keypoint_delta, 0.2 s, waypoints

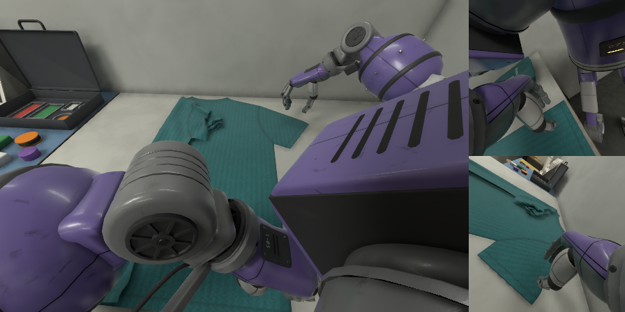R 203 311 538, 0 100 0, -90 0 44, 39, tips 15 20 124, 21 74 125, 4 74 125, -13 75 122. L 53 315 52, 0 100 0, -100 0 7, 36, tips 15 -21 124, 21 -72 125, 4 -72 126, -13 -73 122. Base. Head -50 45. Camera 376, 0 71 71, 100 0 0

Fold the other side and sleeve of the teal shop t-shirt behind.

R511500502501500495497500505t500499500i500501500m500500500r500501500 L503502499496500500505500500t500500500i500500500m500500500r500500500 B500500500
